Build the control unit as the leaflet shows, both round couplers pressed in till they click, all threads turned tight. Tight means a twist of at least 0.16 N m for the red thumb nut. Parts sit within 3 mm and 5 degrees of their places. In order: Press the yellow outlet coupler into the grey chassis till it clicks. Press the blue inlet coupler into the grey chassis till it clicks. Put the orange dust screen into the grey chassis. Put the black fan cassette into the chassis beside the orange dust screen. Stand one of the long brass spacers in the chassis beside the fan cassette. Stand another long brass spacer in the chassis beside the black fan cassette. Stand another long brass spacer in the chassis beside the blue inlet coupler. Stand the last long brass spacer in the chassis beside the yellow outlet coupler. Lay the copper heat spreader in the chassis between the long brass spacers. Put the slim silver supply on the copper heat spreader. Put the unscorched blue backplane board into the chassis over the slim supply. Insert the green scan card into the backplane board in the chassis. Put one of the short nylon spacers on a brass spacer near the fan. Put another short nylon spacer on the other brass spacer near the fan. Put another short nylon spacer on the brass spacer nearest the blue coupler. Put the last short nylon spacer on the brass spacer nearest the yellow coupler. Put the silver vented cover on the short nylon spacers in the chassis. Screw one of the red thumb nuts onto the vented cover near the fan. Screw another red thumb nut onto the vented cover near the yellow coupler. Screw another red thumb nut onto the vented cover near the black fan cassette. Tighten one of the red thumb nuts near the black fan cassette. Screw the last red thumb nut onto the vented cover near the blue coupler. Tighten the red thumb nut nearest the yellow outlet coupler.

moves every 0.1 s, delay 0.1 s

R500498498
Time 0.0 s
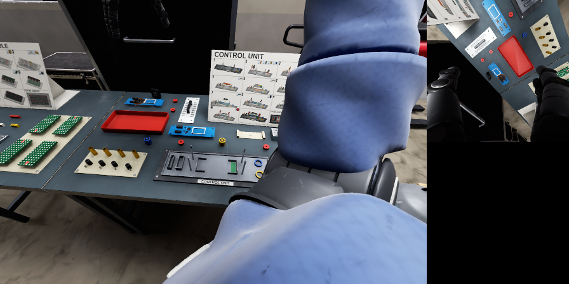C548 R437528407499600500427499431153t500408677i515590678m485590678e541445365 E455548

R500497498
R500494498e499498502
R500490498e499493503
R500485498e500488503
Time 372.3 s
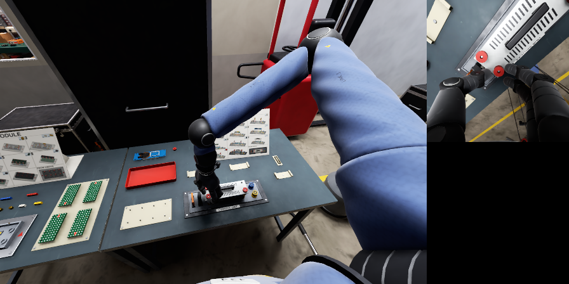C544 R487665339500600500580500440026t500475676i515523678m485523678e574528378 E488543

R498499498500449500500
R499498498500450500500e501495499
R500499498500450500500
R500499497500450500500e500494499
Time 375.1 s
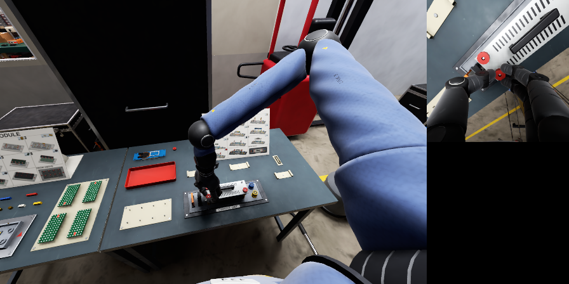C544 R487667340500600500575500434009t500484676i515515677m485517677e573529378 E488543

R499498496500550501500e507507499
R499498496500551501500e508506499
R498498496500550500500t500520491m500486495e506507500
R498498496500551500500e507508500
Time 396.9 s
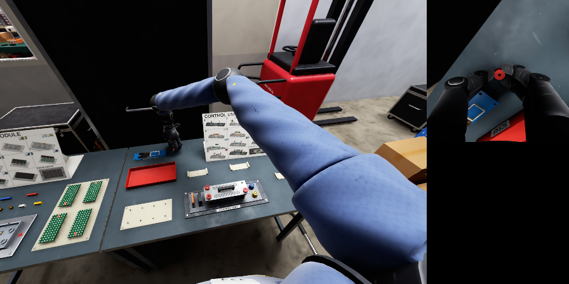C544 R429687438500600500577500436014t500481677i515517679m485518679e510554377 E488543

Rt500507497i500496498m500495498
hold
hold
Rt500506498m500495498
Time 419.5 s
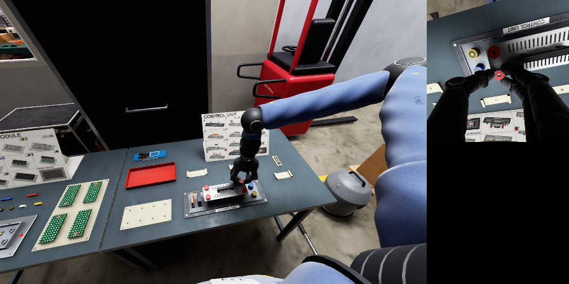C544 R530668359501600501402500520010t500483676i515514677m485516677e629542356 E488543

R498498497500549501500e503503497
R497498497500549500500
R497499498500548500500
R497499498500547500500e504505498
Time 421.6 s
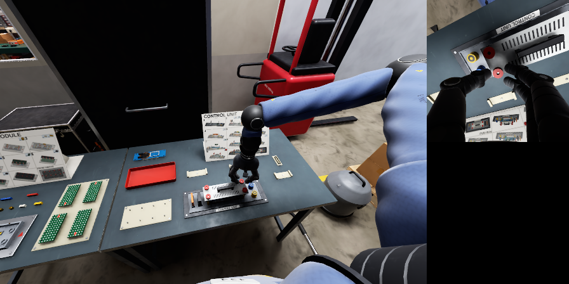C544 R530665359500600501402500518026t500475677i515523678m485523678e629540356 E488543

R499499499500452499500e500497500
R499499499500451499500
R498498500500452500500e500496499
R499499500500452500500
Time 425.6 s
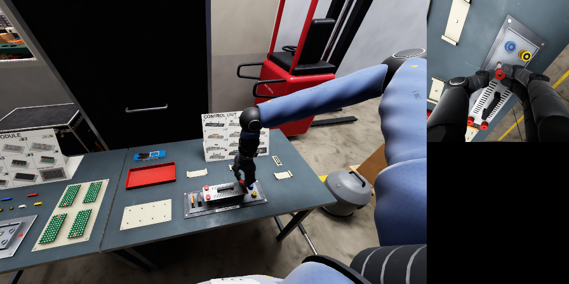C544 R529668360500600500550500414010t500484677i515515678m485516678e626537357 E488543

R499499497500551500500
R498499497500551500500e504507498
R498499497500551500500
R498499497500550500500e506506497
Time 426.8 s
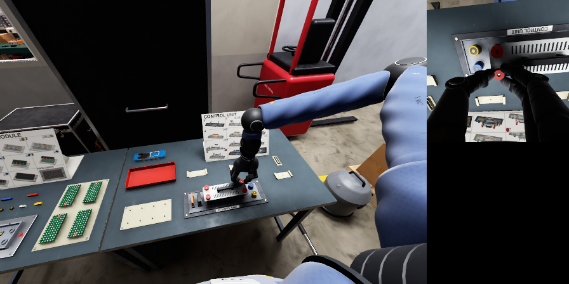C544 R530668359500600501400500506010t500482677i515514677m485515678e629542356 E488543

R497499498500548501500
R497499498500549501500e504503497
R497499497500548500500
R497499498500547500500
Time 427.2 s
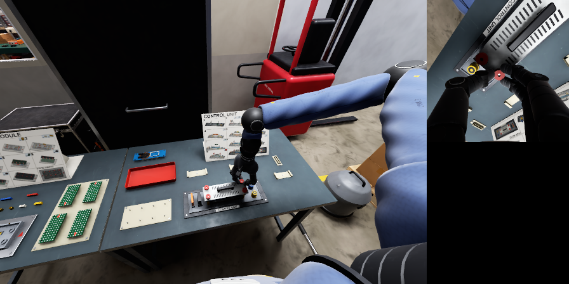C544 R530668358500600500428500570010t500483677i515514677m485516678e630543356 E488543

R497499498501545500500e504505498
R498499498501531500500
R498499498500513500500
Rt500514494m500489495
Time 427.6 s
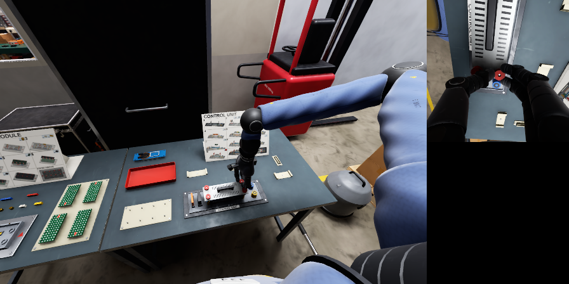C544 R529668358501600501480499598010t500483676i515515678m485516679e629544356 E488543

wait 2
Rt500511496i500495498m500491497
Rt500504498i500498499m500496499
R498498499500497500500t500499500i500501500m500501500
R498497500500482500500t500498500i500502500m500502500
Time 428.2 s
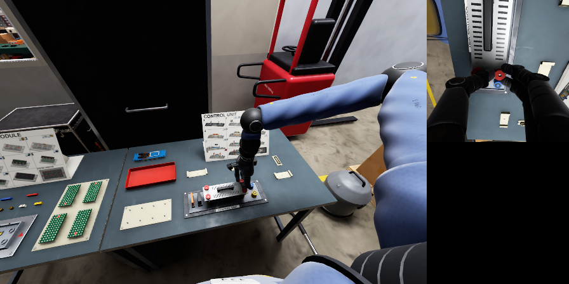C544 R529668358500600500483500599011t500483676i515516678m485517678e629544356 E488543

R499495500500466500500t500497500i500503500m500503500e505495497
R500493499500455500500t500497500i500504500m500504500e503493497
R500493499500451500500t500494499i500506500m500505499e503493497
R500495499500450500500
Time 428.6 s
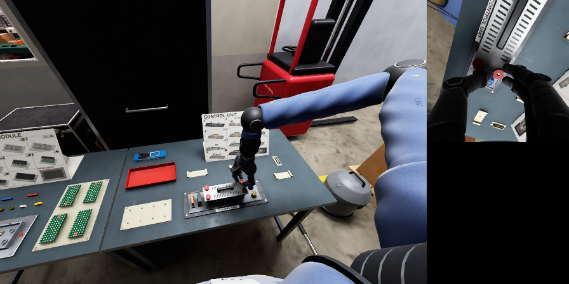C544 R530667358500600501431500572021t500478677i515520678m485522678e630542356 E488543

R500497499500450500500t500497500m500502500
R499498499500451500500e501499498
R499499500500452499500
R499499500500452499500m500499500
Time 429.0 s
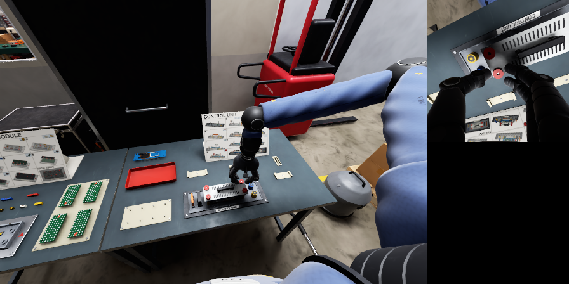C544 R530666359500600501402500518027t500475676i515523678m485524678e630541355 E488543

R499498500500452500500e502496498
R499499499500451500500
R499498500500452500500
R499499499500451499500e500499500
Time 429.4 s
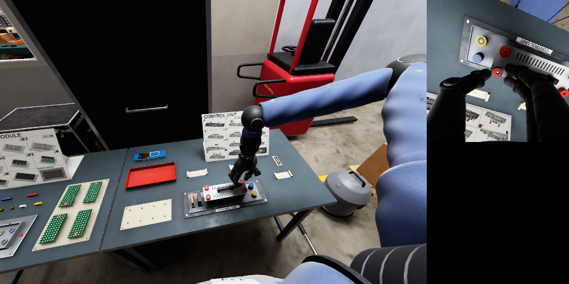C544 R530666359500600500414500449026t500475676i515523678m485524678e629540356 E488543

R499499500500451500500
R498499499500450500500e501495499
R498499499500449500500
R498498499501449500500
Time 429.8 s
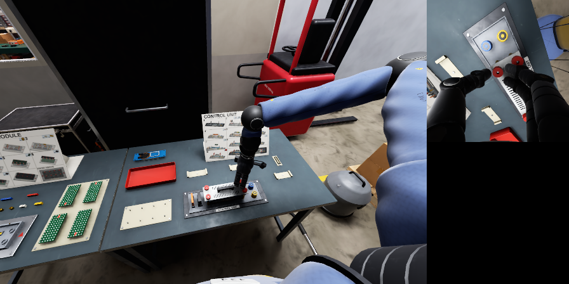C544 R529666359500600500468500405026t500475676i515523678m485523678e628538356 E488543

R498498499501449500500e500497499
R498498498500450500500
R498499498500450499500
R499499498500450499500e499499500
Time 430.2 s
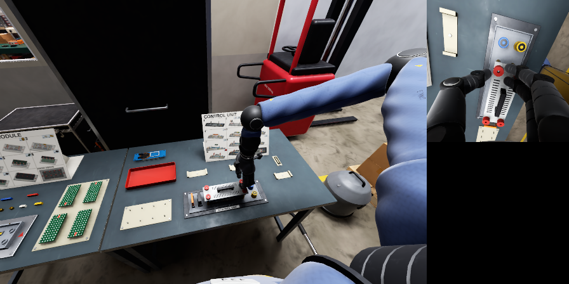C544 R529666359500600500549500413026t500475676i515523678m485523678e627537357 E488543

R499499499500450500500
R498498499500450500500e503498498
R499498498500450500500e500495499
R499498498500450500500
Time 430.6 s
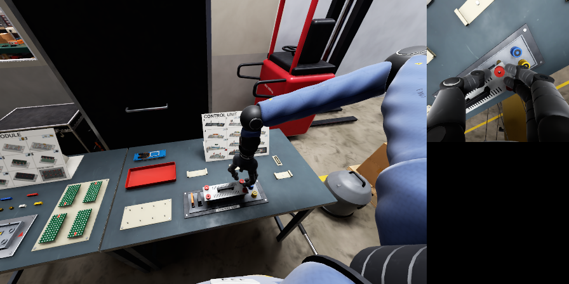C544 R529665359500600500591500459026t500475676i515523678m485523678e627535357 E488543

R499499498500450500500
R499501498500451500500e501499499
R499502498500451500500
R499502498500451500500t500505500i500496500m500495500
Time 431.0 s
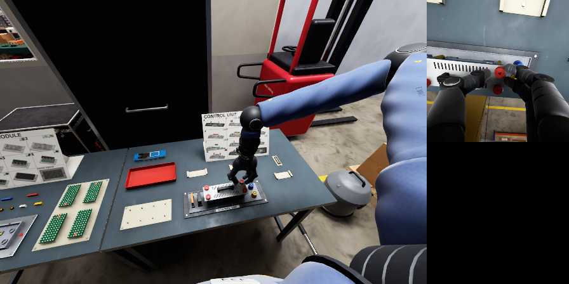C544 R529667359500600500593500538026t500475676i515523678m485523678e625533358 E488543

R500503497500451500500e500500499
R500503497500452500500t500505500i500496500m500495500
R499502498500452500500t500505500i500496500m500501500
R500500499500454500500t500505500i500496500e502499498
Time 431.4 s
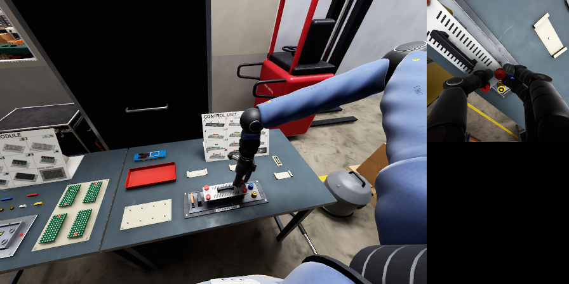C544 R529668358500600500554500584017t500480676i515519678m485519678e625533358 E488543

R499499499500477500500t500505500i500496500
R498498499500513500500t500501500i500499500m500498500
R498499499501539500500t500509496i500494498m500490497
R499499499501548500500t500516492i500488495m500483494e502504499
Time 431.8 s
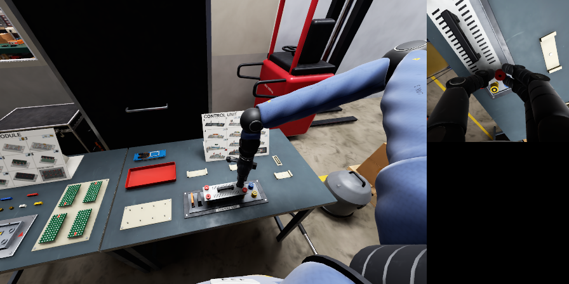C544 R529668358500600500543500590014t500483677i515517678m485521678e625532358 E488543

R499499499500549500500t500520490i500485494m500481493
R499498500500550500500i500486494m500483493
R499498499500550500500t500520490i500485494m500482493e504506498
R499498499500550500500
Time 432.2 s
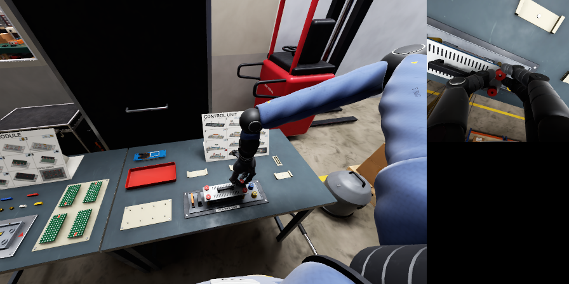C544 R529668359500600501595500531009t500485676i515515677m485518678e625535358 E488543

R499498499500550500500t500520491e504505498
R500498498500550500500
R500498498500551500500e505505497
R500498497500551500500
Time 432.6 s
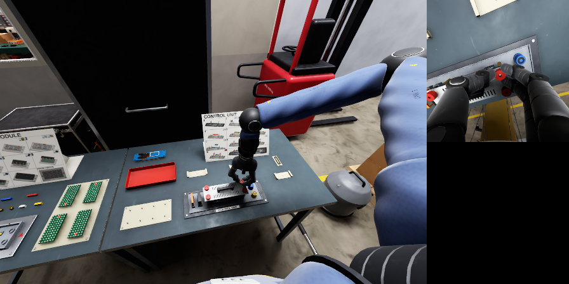C544 R529668359500600500595500468009t500485676i515515677m485518678e625536358 E488543

R499498497500550500500e506506497
R499498497500550501500
R499498497500551500500e507503497
R499498496500551500500
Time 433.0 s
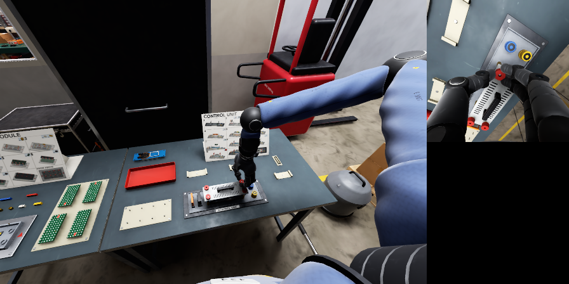C544 R529668360500600500549501413009t500484676i515514677m485517677e627538356 E488543

R498498496500550500500t500521490i500487495m500485494
R498498496500550500500e506506497
R498498496500551500500e504502498
R497498496500550500500e505503498
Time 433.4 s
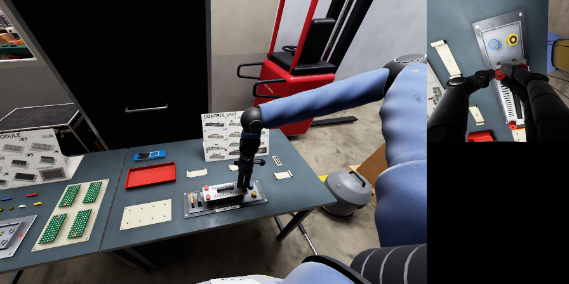C544 R530668360500600501478501402009t500484676i515514677m485516677e628540356 E488543

R497498497500550501500e506506496
R497498497500550501500
R497498497500550500500e504505498
R497498497500549500500
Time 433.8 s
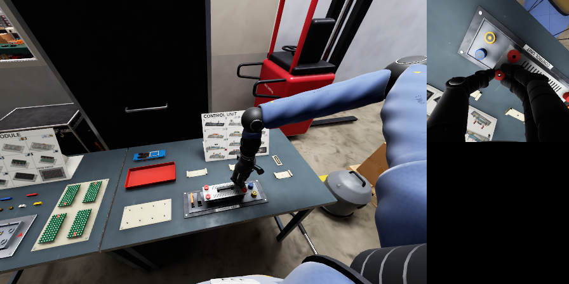C544 R530668359500600501418500443009t500484676i515513677m485516677e629541356 E488543

R496498497500548500500
R497498497500548501500e506503496
R497498498501548501500
R497498498501548501500
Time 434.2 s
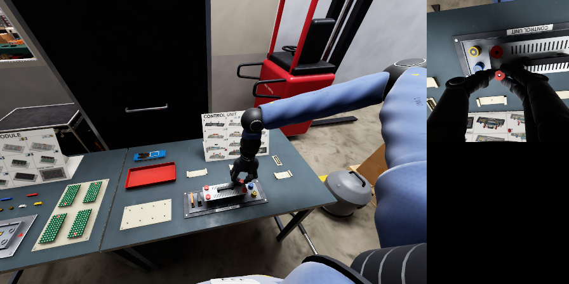C544 R530668359500600500400500509009t500484676i515513677m485516677e629542356 E488543

R496498498500549501500e504506497
R496498497500549501500e503502498
R495498496500549501500i500485493m500486494
R498498498500496500500
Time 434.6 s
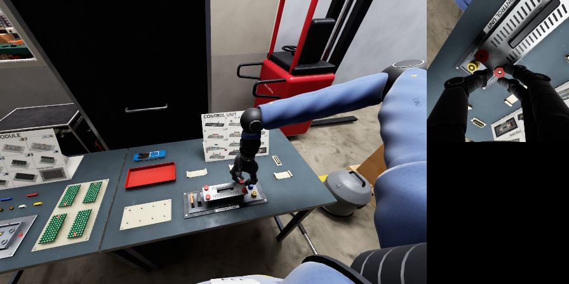C544 R531668359502600502434500575012t500479678i515521678m485504672e628544355 E488543

hold
Rm500500501
R497499497i500478492
hold
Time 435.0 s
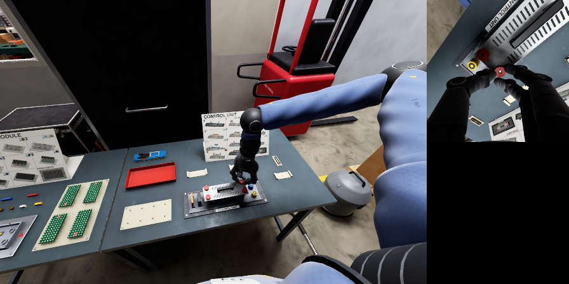C544 R531668360502600502420501560004t500485676i515521678m485502672e629544356 E488543

Rm500499499
R499499499500500500500
hold
hold
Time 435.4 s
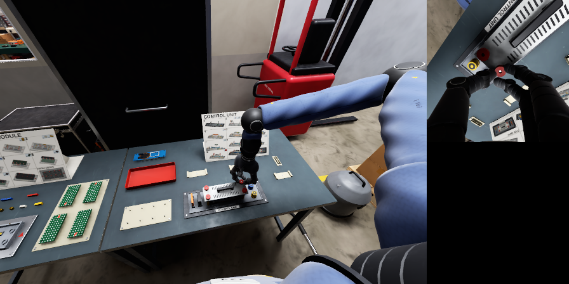C544 R531668360502600502421500561003t500486676i515521678m485501671e630544355 E488543

hold
R500499499500500500500
hold
hold
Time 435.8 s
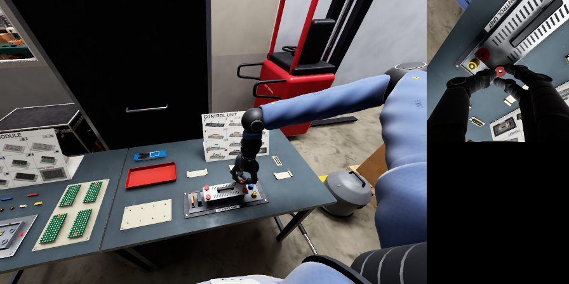C544 R532668360501600502421500561003t500486676i515522679m485501671e630544355 E488543

R499499499
hold
Rt500510495i500487496
Rt500501500i500499500
Rt500499500i500501500m500501500
Rt500498500i500502500m500503500
Rt500497500i500503500m500505501
Rt500493500i500505500m500510503
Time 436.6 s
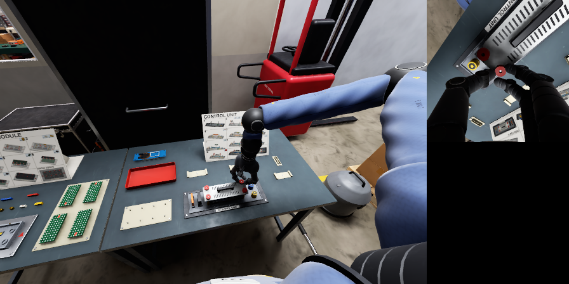C544 R532668360501600502421500561007t500484676i515524679m485503671e631544355 E488543

Rt500493500m500513504
Ri500503499m500513504
Rm500510503
Rm500506503
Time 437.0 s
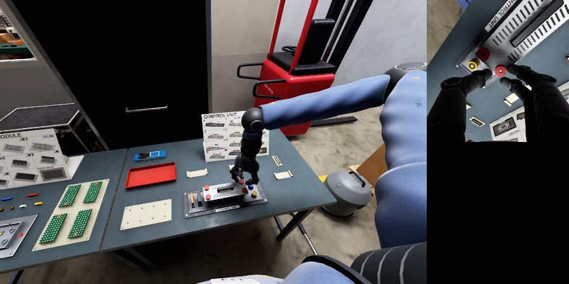C544 R532668360502600502421500561023t500477676i515527678m485517676e630544355 E488543

R498496498i500497501m500504502
R497490497500498500500i500495500e500491499
R496487497500491500500i500495500e498479500
R496489498500479500500e497480500
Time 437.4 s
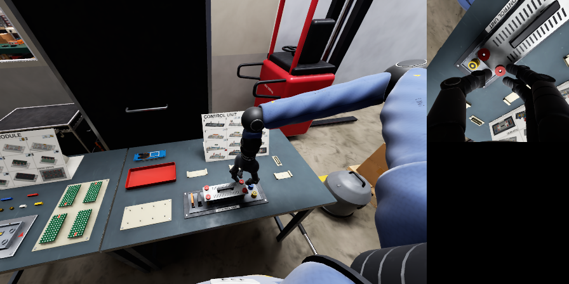C544 R531666359501600502419500559024t500476676i515525678m485522678e630543355 E488543

R498494498500468500500i500499500m500499500e503489497
R498496499500460500500t500504499i500497499m500496499e506496496
R499497499500456500500t500501500i500499500m500499500e505498496
R498497499500455500500t500505499i500496499m500496499
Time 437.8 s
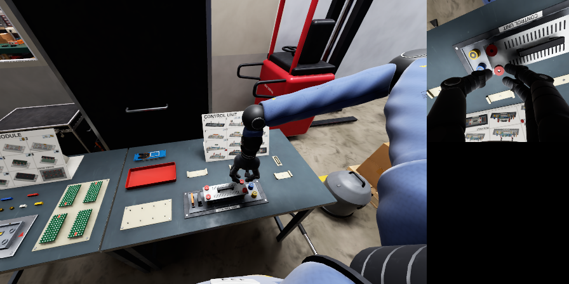C544 R530664359500600503401500514020t500478676i515522678m485520678e629537356 E488543

R498498498500454500500t500499501i500500501m500502501
R497498498500455500500t500498501e507501496
R497498499500455500500
R498498499500455500500m500501500e504498497
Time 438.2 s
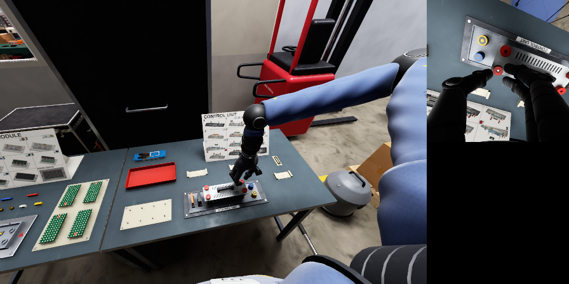C544 R530663359498600502417500444021t500478676i515522678m485521678e630536355 E488543

R498498499500456500500
R498499499500460501500e506498496
R498499499500467501500
R499498499501474500500
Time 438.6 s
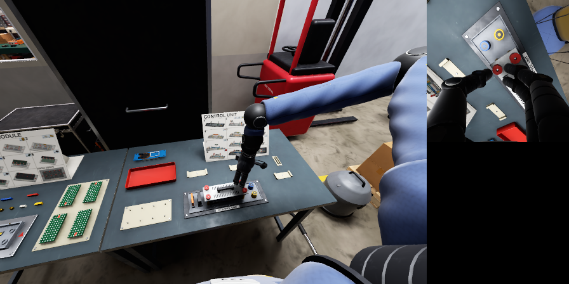C544 R529664359497600501457499410022t500477677i515522678m485521678e630535354 E488543

R499498498501481500500
R498499499500486500500
R498499499500491500500
R499499499500496500500
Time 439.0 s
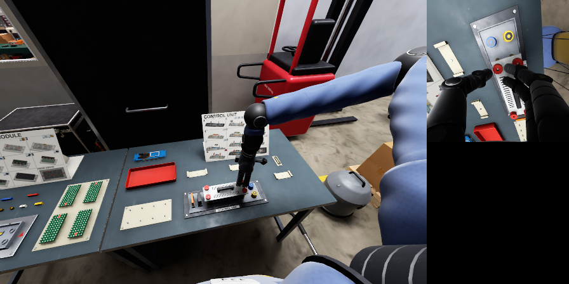C544 R529663359497600500482500402022t500477677i515522678m485521678e630535354 E488543

hold
hold
hold
R499499499
R500501499500500499500
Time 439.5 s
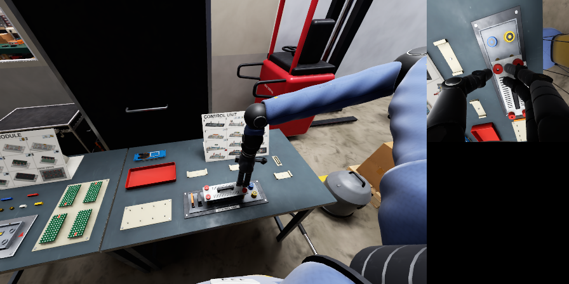C544 R529664359497600500484500401022t500477677i515522678m485521678e630535354 E488543

R501503500500500498500
R501504500500500497500
R500504500i500499500e495501503
R500505500e498500501
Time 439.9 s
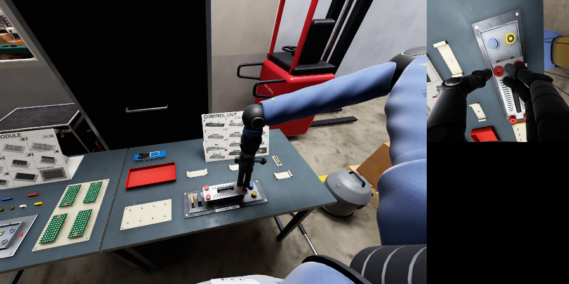C544 R530665360499600500484500401022t500477677i515522678m485521678e629535356 E488543

R500505499e499502500
R500504499e502505499
R499504499
R499503499
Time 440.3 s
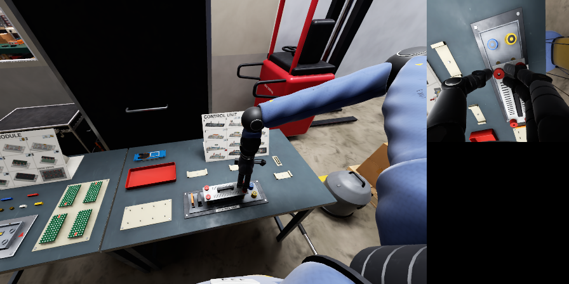C544 R530668360500600500484500401022t500477677i515521678m485521678e627536357 E488543

R499501499
Ri500502500
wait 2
Rt500505500i500496500m500495500
hold
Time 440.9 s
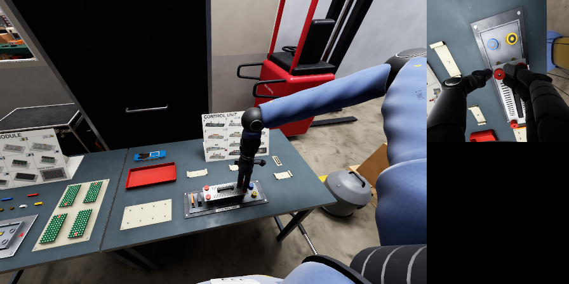C544 R530669360500600500484500401021t500477677i515520678m485521678e627536357 E488543

Rt500505500m500495500
Rt500501500i500501500m500495500
Ri500499500m500499500
Rt500510496i500493497m500494497
Rt500518492i500487495m500488495
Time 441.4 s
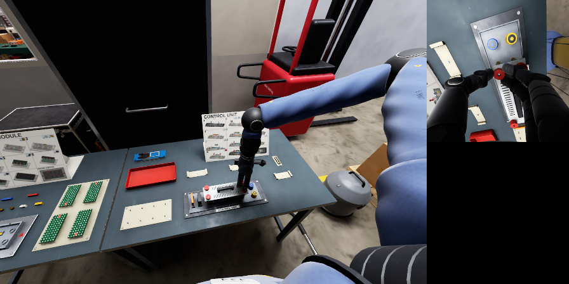C544 R530669360499600500484500401014t500481677i515517678m485517678e627536357 E488543

Rt500522489i500484493m500484493
R499499499t500521490i500484494
Rt500520491
R499499499501502499500
R499499499501512499500
